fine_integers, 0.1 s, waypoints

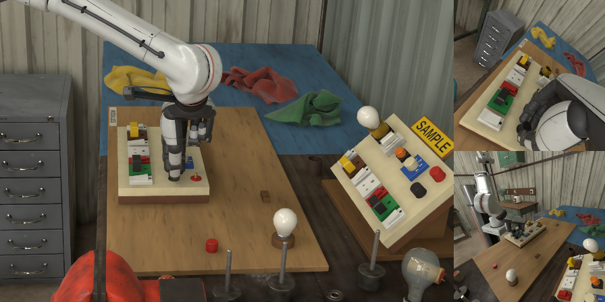R 532 -235 81, 0 0 -100, 30 95 0, 10, tips 22 49 177, 33 82 178, 9 79 178, -15 61 80, -31 59 72. Base. Camera 56 -1556 755, 37 83 -41, 92 -38 6
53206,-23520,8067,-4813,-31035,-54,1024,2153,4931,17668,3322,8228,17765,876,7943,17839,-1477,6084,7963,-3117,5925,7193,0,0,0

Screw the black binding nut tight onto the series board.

53185,-23546,8113,-5016,-31023,-22,0,2117,6702,17123,3210,7462,17493,826,7048,17428,-1513,6130,7940,-3039,5893,7243,5,-16,0
